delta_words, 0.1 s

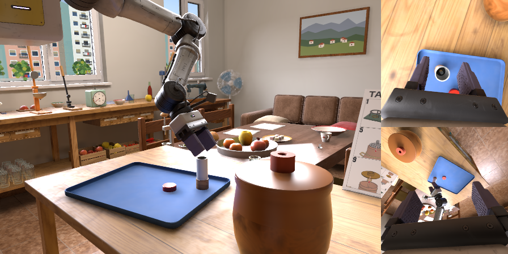R -124 -210 442, 7 99 10, -99 9 -13, 94. L 32 200 770, 53 77 -35, -55 0 -83, 54. Camera 324, 0 18 98, 100 3 0

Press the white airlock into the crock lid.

R right 0 L down 16
